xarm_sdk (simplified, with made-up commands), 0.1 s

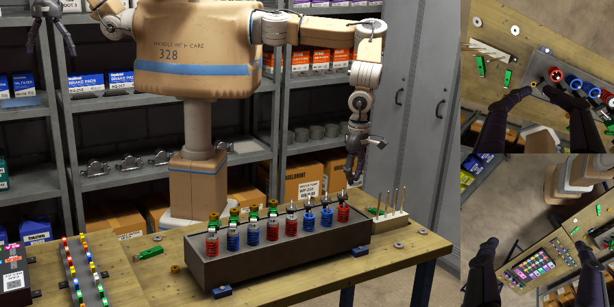R 311 -354 1363, 0 0 -100, 0 100 0, 126, tips 0 -74 146, 0 74 147. L 243 561 1020, 0 0 -100, 92 -40 0, 17, tips 0 17 146, 0 -16 146. Base. Camera 1574 528 1582, -91 -23 -35, -25 97 0
right.set_servo_cartesian([311.1, -353.9, 1362.8, 180.0, -0.1, 179.9])
right.set_gripper_position(850)
right.move_thumb(0.0, -74.4, 146.1)
right.move_index(0.0, 73.6, 146.7)
left.set_servo_cartesian([243.0, 560.7, 1019.7, -179.8, 0.2, 66.4])
left.set_gripper_position(116)
left.move_thumb(0.0, 17.4, 145.9)
left.move_index(0.0, -16.5, 146.5)
base.move(0.0, 0.0, 0.0)

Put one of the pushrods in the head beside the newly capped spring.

right.set_servo_cartesian([311.4, -353.9, 1362.6, 180.0, -0.1, 179.9])
left.set_servo_cartesian([204.8, 597.6, 1015.0, -179.8, 0.3, 69.9])
left.set_gripper_position(120)
left.move_thumb(0.0, 17.6, 146.0)
left.move_index(0.0, -16.8, 146.6)
base.move(0.0, -0.1, 0.0)
